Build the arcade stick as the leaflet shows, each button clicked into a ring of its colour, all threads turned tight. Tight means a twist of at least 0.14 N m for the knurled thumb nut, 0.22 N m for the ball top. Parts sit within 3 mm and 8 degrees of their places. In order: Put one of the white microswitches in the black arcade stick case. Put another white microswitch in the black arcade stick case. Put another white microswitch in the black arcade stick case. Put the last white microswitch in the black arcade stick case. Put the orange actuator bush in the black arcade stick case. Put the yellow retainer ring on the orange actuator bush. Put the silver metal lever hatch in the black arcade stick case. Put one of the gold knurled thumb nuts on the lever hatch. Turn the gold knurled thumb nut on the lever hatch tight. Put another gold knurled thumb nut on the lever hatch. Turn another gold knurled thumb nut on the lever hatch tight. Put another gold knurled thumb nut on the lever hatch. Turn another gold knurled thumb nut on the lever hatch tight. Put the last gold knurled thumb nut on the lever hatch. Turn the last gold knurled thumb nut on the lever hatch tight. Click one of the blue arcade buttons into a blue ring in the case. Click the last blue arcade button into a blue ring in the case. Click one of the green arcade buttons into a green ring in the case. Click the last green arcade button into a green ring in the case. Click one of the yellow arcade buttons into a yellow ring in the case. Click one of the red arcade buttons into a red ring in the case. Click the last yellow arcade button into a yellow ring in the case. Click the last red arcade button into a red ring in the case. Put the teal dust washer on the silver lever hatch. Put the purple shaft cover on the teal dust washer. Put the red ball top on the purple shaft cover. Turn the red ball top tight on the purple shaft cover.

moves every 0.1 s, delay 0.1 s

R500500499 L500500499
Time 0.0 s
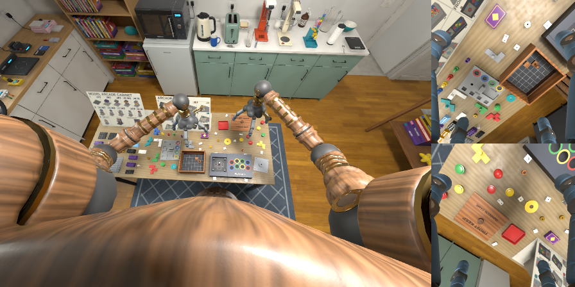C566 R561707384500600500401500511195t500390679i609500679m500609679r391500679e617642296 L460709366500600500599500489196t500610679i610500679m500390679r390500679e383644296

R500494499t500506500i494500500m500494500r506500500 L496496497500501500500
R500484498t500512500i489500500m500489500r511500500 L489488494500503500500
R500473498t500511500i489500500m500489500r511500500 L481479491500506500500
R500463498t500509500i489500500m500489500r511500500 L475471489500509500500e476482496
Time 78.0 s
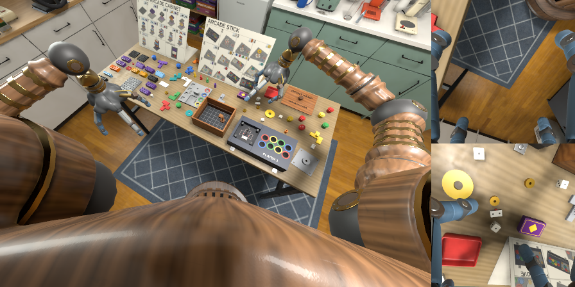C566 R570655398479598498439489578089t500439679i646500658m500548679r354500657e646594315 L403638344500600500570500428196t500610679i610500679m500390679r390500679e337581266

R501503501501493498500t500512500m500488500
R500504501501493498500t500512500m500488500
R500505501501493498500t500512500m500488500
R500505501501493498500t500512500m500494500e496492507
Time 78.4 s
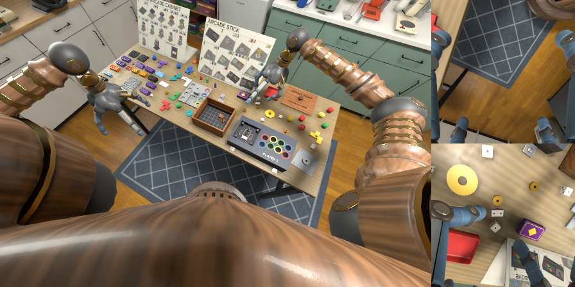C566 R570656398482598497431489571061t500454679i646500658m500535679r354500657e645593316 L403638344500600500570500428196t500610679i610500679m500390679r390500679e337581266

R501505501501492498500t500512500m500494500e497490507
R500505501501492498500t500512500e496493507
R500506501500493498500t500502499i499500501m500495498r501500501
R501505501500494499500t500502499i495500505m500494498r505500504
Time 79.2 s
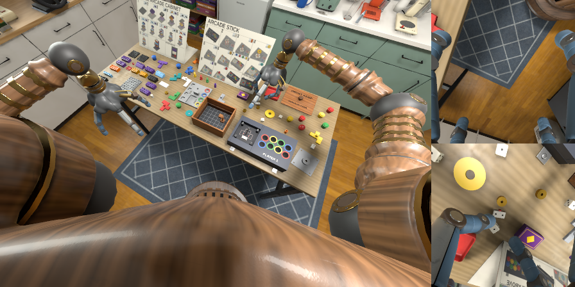C566 R570658398486599496421491560035t500471678i643500661m500525678r356500659e644591318 L403638344500600500570500428196t500610679i610500679m500390679r390500679e337581266

R500502501500499499500t500500501
R500504501501495499500
R500505501501493498500r495500496
R501505501501493498500
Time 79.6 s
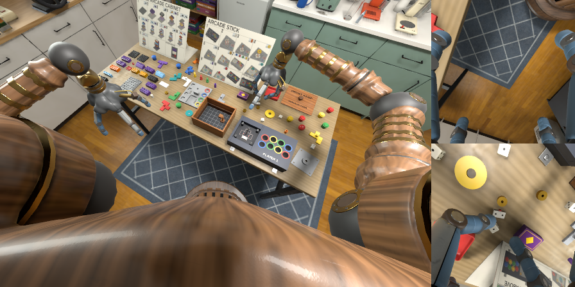C566 R570658398488599497417492555038t500471679i646500657m500528679r357500661e643590319 L403638344500600500570500428196t500610679i610500679m500390679r390500679e337581266

R501505501501493498500r496500496
R500505501501492498500r499500499
R500505501501493499500
R500505501501493499500
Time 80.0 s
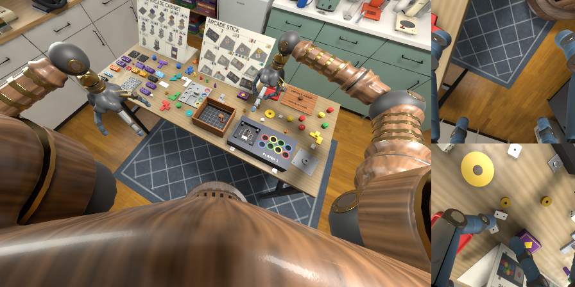C566 R570660399491600497411493546038t500471679i646500657m500528679r353500657e642590320 L403638344500600500570500428196t500610679i610500679m500390679r390500679e337581266

R501505501501493498500
R500505501501494498500
R500505500500495499500
R500505500500495499500
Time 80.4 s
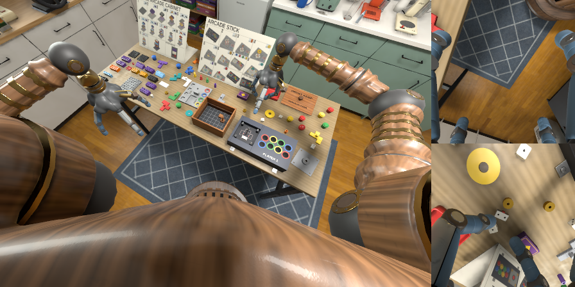C566 R570661398494600498407495537038t500471679i646500657m500528679r354500657e642590320 L403638344500600500570500428196t500610679i610500679m500390679r390500679e337581266

R501504501501494498500
R501504501501494499500e498491505
R501504501501495499500e497493505
R501504501500496499500
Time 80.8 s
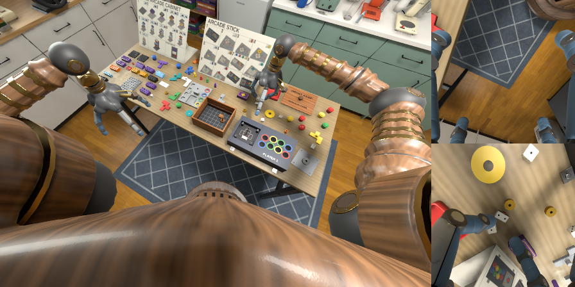C566 R570662399496600499404497529038t500471679i646500657m500528679r354500657e642588321 L403638344500600500570500428196t500610679i610500679m500390679r390500679e337581266

R500504501500496499500
R501504501501496499500
R501503501501496499500
R501503500500497499500
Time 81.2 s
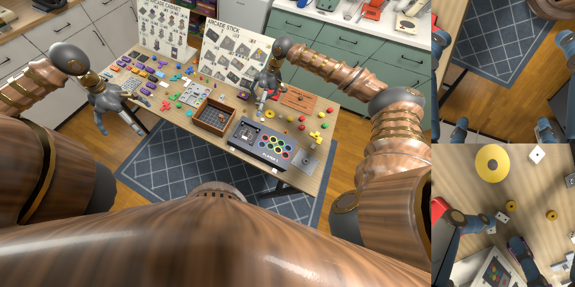C566 R570663399498600499403498524038t500471679i646500657m500528679r354500657e641588321 L403638344500600500570500428196t500610679i610500679m500390679r390500679e337581266

R501503500500497499500
R501503501500497499500
R501503501500497500500
R501503501500497500500
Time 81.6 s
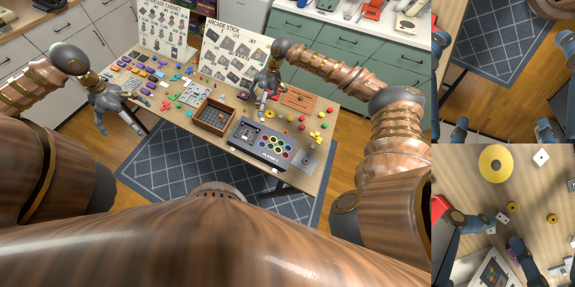C566 R570664398499600499402499518038t500471679i646500657m500528679r354500657e641588322 L403638344500600500570500428196t500610679i610500679m500390679r390500679e337581266

R501503501500498499500
R500503501501498499500
hold
hold
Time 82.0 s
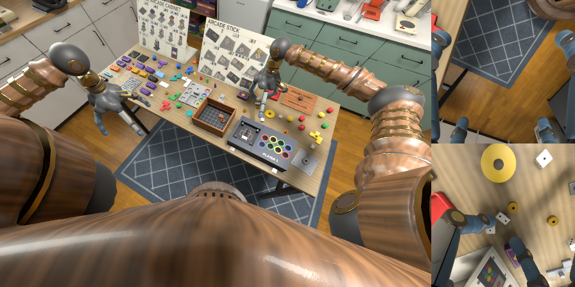C566 R569664398500600500401500515038t500471679i646500657m500528679r354500657e641588322 L403638344500600500570500428196t500610679i610500679m500390679r390500679e337581266

hold
R502511501
R502520501
R501523500
R501521500e496503503
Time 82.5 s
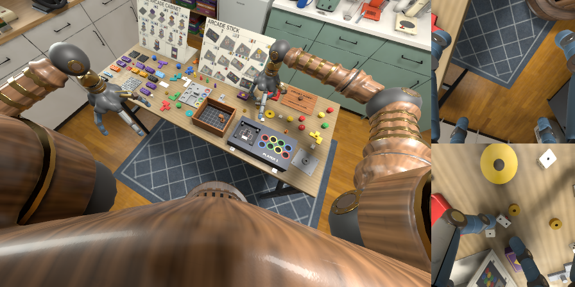C566 R570669398500600500401500515038t500471679i646500657m500528679r354500657e640591321 L403638344500600500570500428196t500610679i610500679m500390679r390500679e337581266

R501518501e496502503
R501516501
R501511501
hold
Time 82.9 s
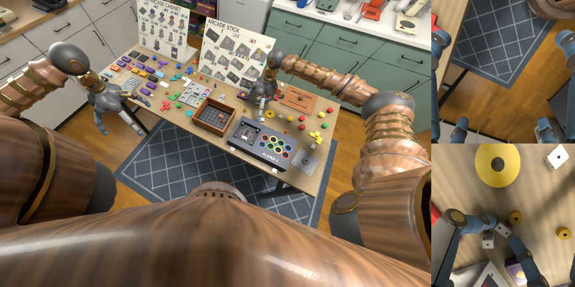C566 R570675398500600500401500515038t500471679i646500657m500528679r354500657e639593321 L403638344500600500570500428196t500610679i610500679m500390679r390500679e337581266

Rt500502500m500498500
Rt500504500m500495500
Rt500504500
Rt500504500m500495500
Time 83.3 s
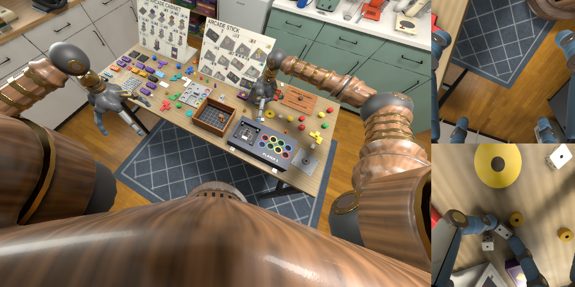C566 R570676399500600500401500515031t500474679i646500657m500525679r354500657e639593321 L403638344500600500570500428196t500610679i610500679m500390679r390500679e337581267

R501503500t500504500m500495500
Rt500504500
Rt500501499i499500501m500498499r501500501
Rt500502498i495500505m500496497r505500504
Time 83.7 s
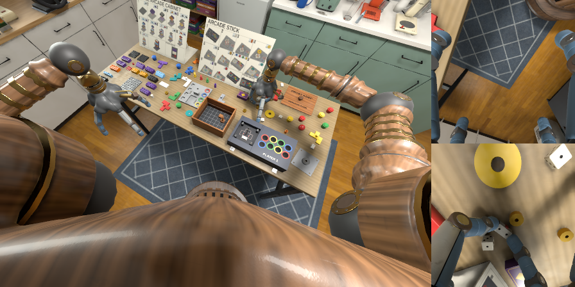C566 R570676399500600501401500515025t500477679i646500657m500522679r354500657e639593321 L403638344500600500570500428196t500610679i610500679m500390679r390500679e337581267

Rt500504498i493500506m500494497r507500506
Rt500504499i493500506m500495498r507500506
Ri495500504r508500506
Ri496500503
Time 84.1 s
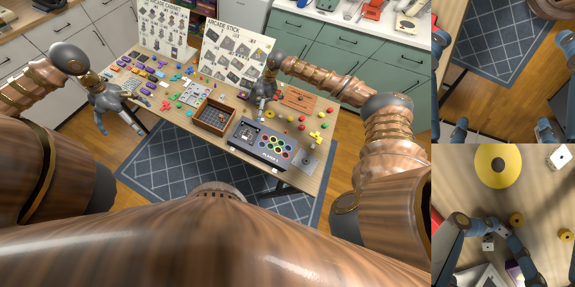C566 R570676398500600500401500515024t500478679i639500664m500522678r361500664e639593321 L403638344500600500570500428196t500610679i610500679m500390679r390500679e337581266

hold
Ri497500502r504500502
R500502501i497500502r503500502
R500500501i496500502
R501499501
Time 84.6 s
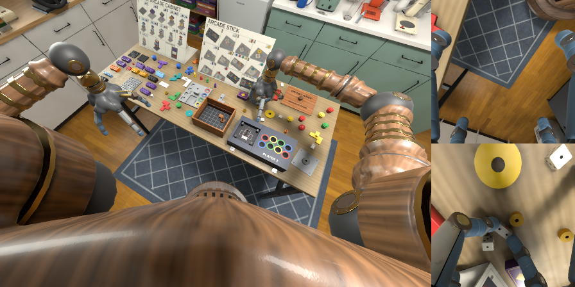C566 R570676398500600500401500515024t500478679i635500666m500522679r368500668e639593321 L403638344500600500570500428196t500610679i610500679m500390679r390500679e337581266

R501498501
R501494500
R501488500
R501478501
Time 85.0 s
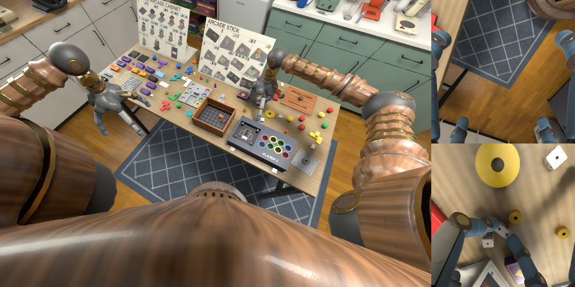C566 R570672398500600500401500515024t500478679i632500668m500522679r368500668e640592321 L403638344500600500570500428196t500610679i610500679m500390679r390500679e337581266

R500470499e502481505
R497466490499501500500e505478503
R492468478499503500500e507482499
R487476464499508500500e509491494
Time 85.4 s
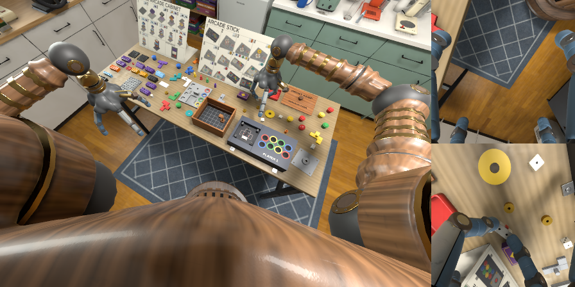C566 R568659395500600500401500517024t500478679i632500668m500522679r368500668e642586321 L403638343500600500570500428196t500610679i610500679m500390679r390500679e337581266

R482484453499512501500e509496492
R479488446499514501500e508499492
R477487443499514500500e505500495
R477487442499513500500e502501498
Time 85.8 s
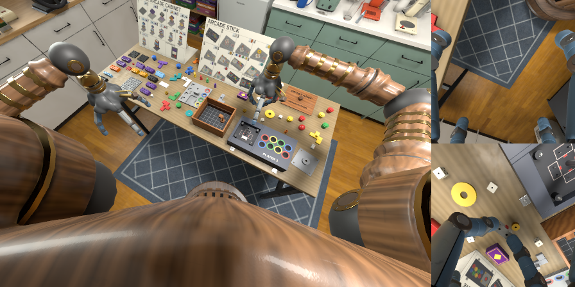C566 R560651374500600501406500534024t500478679i632500668m500522679r368500668e647584316 L403638344500600500570500428196t500610679i610500679m500390679r390500679e337581266

R478489443498513500500e498502502
R481498450498512501500e495506503
R484510459498509501500
R491526476498505501500
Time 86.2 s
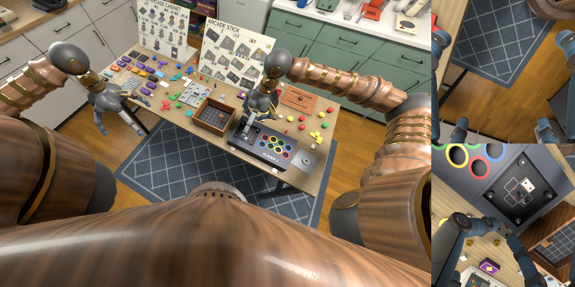C566 R550648349500600501415500552024t500478679i632500668m500522679r368500668e649588314 L403638344500600500570500428196t500610679i610500679m500390679r390500679e337581267

R497537491
R500536498
R501527500
R500515501500500500500
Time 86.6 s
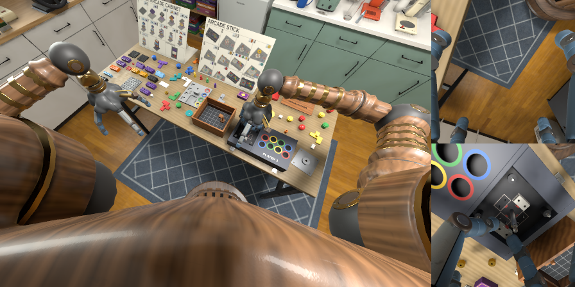C566 R549660346500600499415500553024t500478679i632500668m500522679r368500668e648595311 L403638344500600500570500428196t500610679i610500679m500390679r390500679e337581267

hold
R501502501
hold
hold
R501506501500499500500e496497507
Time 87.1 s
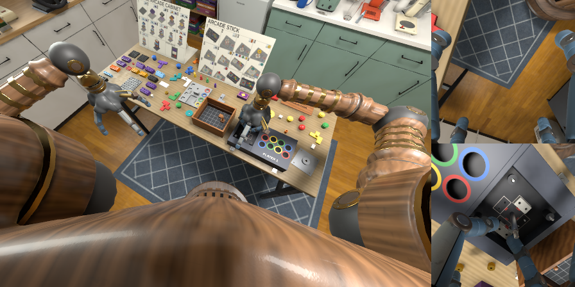C566 R549662346500600500415500553024t500478679i632500668m500522679r368500668e648597311 L403638344500600500570500428196t500610679i610500679m500390679r390500679e337581267

R501511501e496498506
R501513502500499500500e495502505
R501513501
R501509501
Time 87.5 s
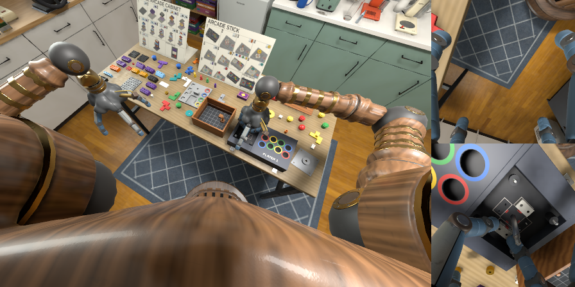C566 R549667346500600500415500552024t500478679i632500668m500522679r368500668e648598311 L403638344500600500570500428196t500610679i610500679m500390679r390500679e337581267

R501504501t500502499i499500501m500497499
Rt500501500i500500501m500499500
Rt500499500i500500499m500501500
Rt500498500i500500499
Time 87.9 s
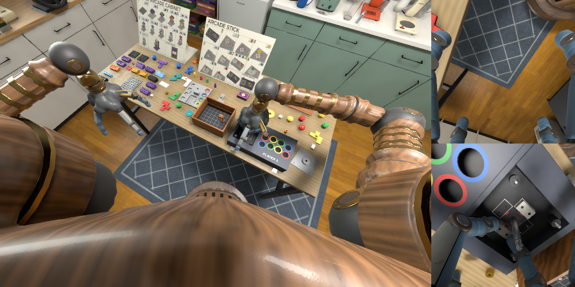C566 R549667346500600500415500552025t500477679i633500668m500522679r368500668e648598310 L403638344500600500570500428196t500610679i610500679m500390679r390500679e337581267

Rt500498500i500500499m500502500
Rt500497500i501500500m500503500
Rt500498500i503500499r497500498
Ri507500496r492500494
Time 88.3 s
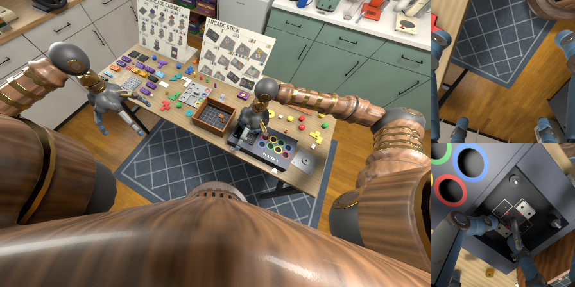C566 R549667346500600500415500552030t500474679i633500667m500524679r368500668e648598310 L403638344500600500570500428196t500610679i610500679m500390679r390500679e337581267

Ri510500493r489500492
Ri509500493m500501500r490500492
Ri506500495r493500494
Ri504500497
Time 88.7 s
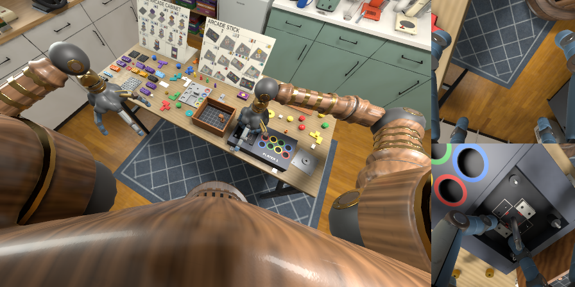C566 R549667346500600500415500552033t500474679i643500660m500526679r357500660e648598310 L403638344500600500570500428196t500610679i610500679m500390679r390500679e337581267

hold
R501500501i501500499r498500499
R501490501i501500499
R503478503t500497500m500502500
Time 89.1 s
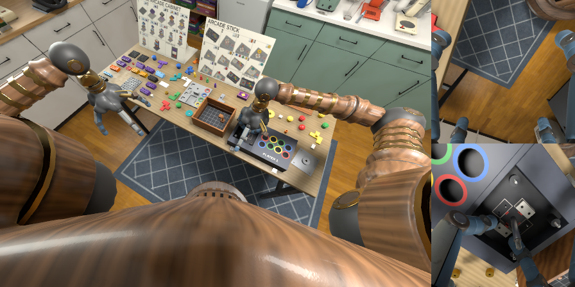C566 R548665346500600500415500552033t500474679i644500660m500526679r353500657e648597311 L403638344500600500570500428196t500610679i610500679m500390679r390500679e337581267

R510472511
R519473521500502500500t500498500m500502500
R529485532500512500500
R537498541500522500500m500501500e506492496
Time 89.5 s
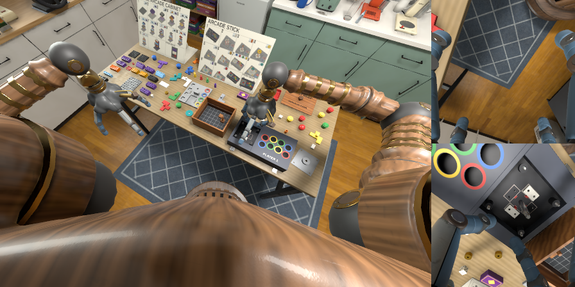C566 R554654352500600500416500555037t500471679i645500659m500528679r354500657e650592311 L403638344500600500570500428196t500610679i610500679m500390679r390500679e337581267

R543505547500524500500e505494496
R546505551500523500500e503495498
R546505552500522500500e500495502
R546505553501522499500
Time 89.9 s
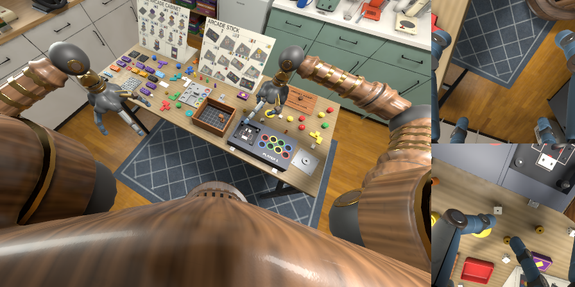C566 R572655373500600499441500581038t500471679i645500659m500529679r354500657e654590307 L403638344500600500570500428196t500610679i610500679m500390679r390500679e337581267

R547506553501522499500
R547506553501521499500e493495511
R547506553501521499500e491492514
R547506553501522499500e488492517
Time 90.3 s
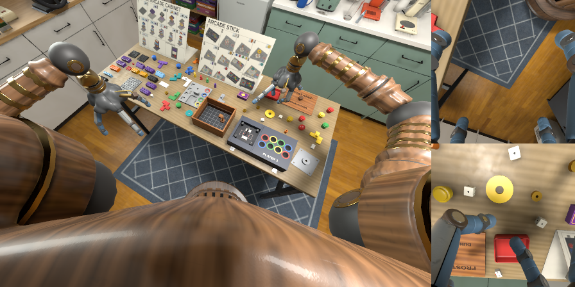C566 R592657395500600499470501595038t500471679i645500659m500529679r354500657e652590309 L402638344500600500570500428196t500610679i610500679m500390679r390500679e337581266

R545506551502522499500e485493521
R541506548502521499500e484492521
R534506544501518499500
R525508541501513499500
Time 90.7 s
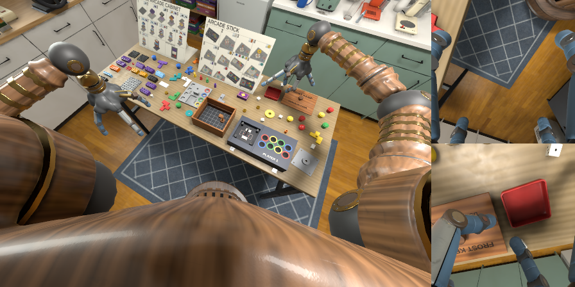C566 R611658416499600499502501600038t500471679i645500659m500529679r354500657e646587317 L402638344500600500570500428196t500610679i610500679m500390679r390500679e337581266

R514511542502507498500
R507513542
R501512536
R499510527501500499500
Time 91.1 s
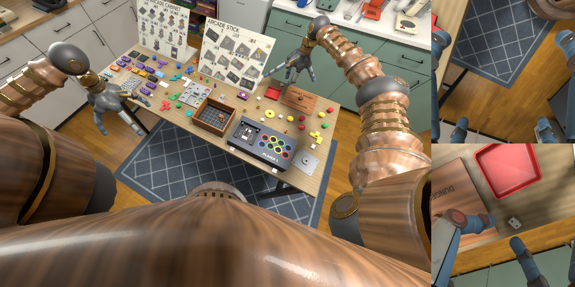C566 R616663434499600499511501599038t500471679i645500659m500529679r354500657e628586332 L402638343500600500570500428196t500610679i610500679m500390679r390500679e337581266

R499507515
hold
hold
hold
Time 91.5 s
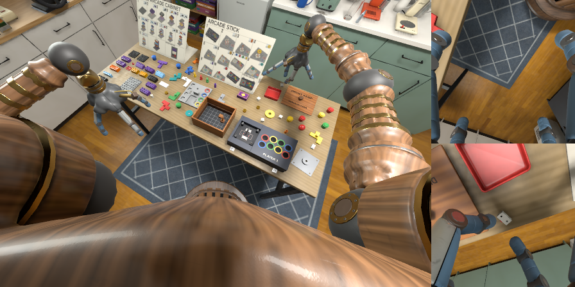C566 R616664438500600500511500599038t500471679i645500659m500529679r354500657e623585335 L402638343500600500570500428196t500610679i610500679m500390679r390500679e337581266

R500503502
hold
R500507502
R500515502e497500502
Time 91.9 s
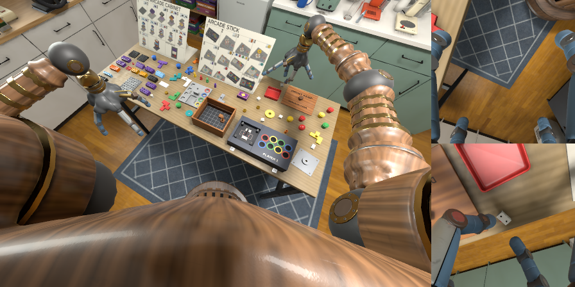C566 R615664438500600500511500599038t500471679i645500659m500529679r354500657e623586336 L402638343500600500570500428196t500610679i610500679m500390679r390500679e337581266

R500521503
R500522503
R500520502
R501518502
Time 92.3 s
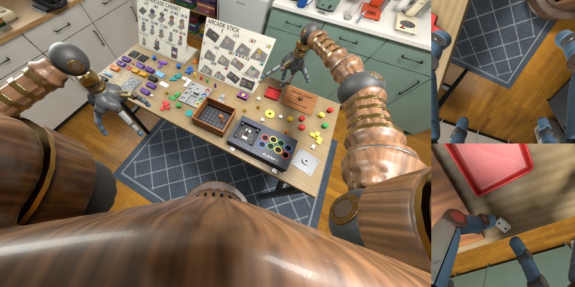C566 R615673438500600500511500599038t500471679i645500659m500529679r354500657e620589337 L402638343500600500570500428196t500610679i610500679m500390679r390500679e337581266

R501514502
R501508501
hold
hold
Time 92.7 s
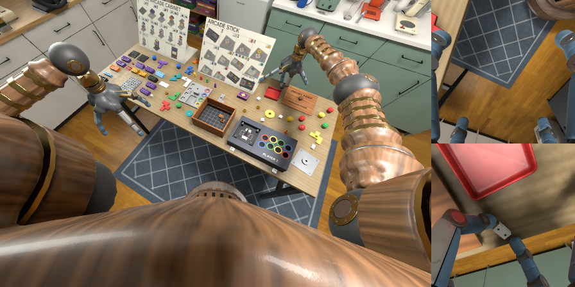C566 R615676439500600500511500599038t500472679i645500659m500529679r354500657e619590337 L402638343500600500570500428196t500610679i610500679m500390679r390500679e337581266

hold
Rt500505500m500495500
hold
Rt500505500m500495500
Rt500505500m500495500
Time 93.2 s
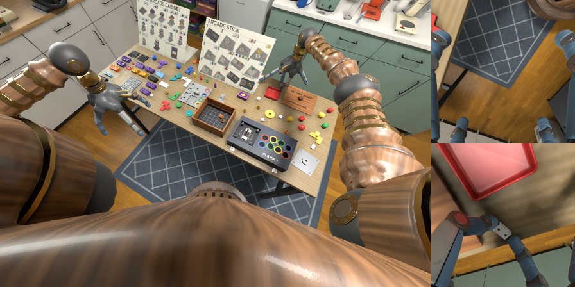C566 R615676439500600500511500599030t500476679i645500659m500525679r354500657e619590337 L403638343500600500570500428196t500610679i610500679m500390679r390500679e337581266

Rt500502499i501500499m500498499
Rt500503499i499500501m500495498r503500503
Ri496500503r505500505
Rt500504499i496500503m500495498r506500505
